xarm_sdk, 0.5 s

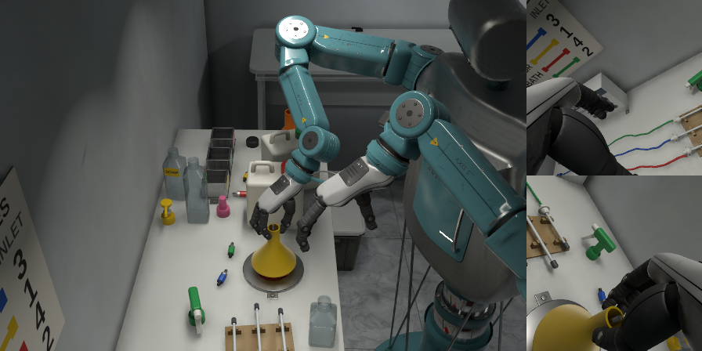R 469 -121 928, 4 -2 -100, 99 13 4, 20, tips 15 27 124, 21 61 125, 4 63 126. L 461 171 1175, 0 0 -100, -100 0 0, 96, tips 15 12 123, 21 -106 124, 4 -106 125. Base. Camera 776 783 1790, -24 -77 -60, -95 31 -1
right.set_servo_cartesian([468.7, -121.3, 927.6, 177.9, 1.4, 97.3])
right.set_gripper_position(182)
right.move_thumb(14.9, 26.6, 124.2)
right.move_index(20.9, 61.4, 125.0)
right.move_middle(3.7, 62.7, 125.6)
left.set_servo_cartesian([461.5, 171.2, 1175.4, 180.0, 0.0, -89.9])
left.set_gripper_position(850)
left.move_thumb(15.2, 12.0, 123.1)
left.move_index(21.2, -105.7, 124.2)
left.move_middle(4.1, -106.2, 125.3)
base.move(0.0, 0.0, 0.0)

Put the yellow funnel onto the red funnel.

right.set_servo_cartesian([469.0, -121.2, 905.4, 177.8, 1.4, 97.3])
right.set_gripper_position(49)
right.move_thumb(15.3, 37.4, 121.5)
right.move_index(20.9, 56.2, 123.6)
right.move_middle(4.1, 58.9, 123.9)
left.set_servo_cartesian([461.3, 171.2, 1175.3, 180.0, 0.0, -89.9])
